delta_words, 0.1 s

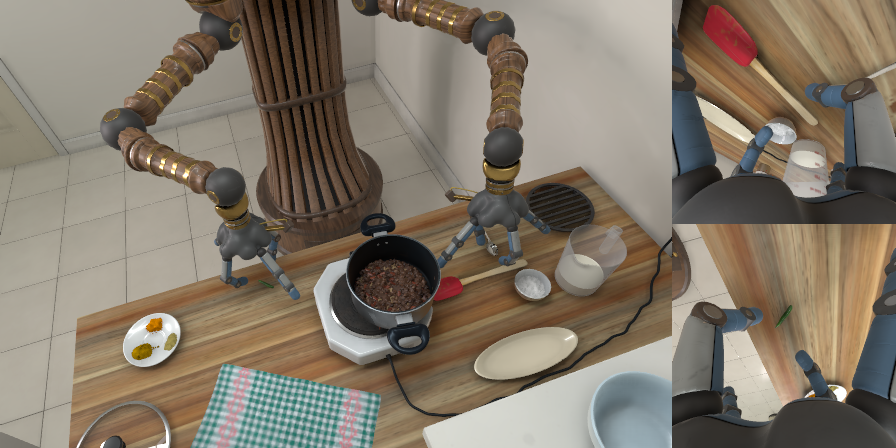R -277 941 621, 2 99 -10, -64 -6 -76, 73, tips 0 -53 179, 146 0 158, 0 39 171, -146 0 158. L 319 923 637, 6 96 -28, -32 28 90, 72, tips 0 53 179, 146 0 158, 0 -39 171, -146 0 158. Camera 1004, -6 78 63, 100 8 0

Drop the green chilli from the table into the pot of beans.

R right 7 down 16 near 3 tipaway 2 tipleft 1 close 21t500513492i500500500m500489492r500500500 L right 3 down 23 near 10 tipaway 3 cw 1 close 21t500487492i500500500m500511492r500500500
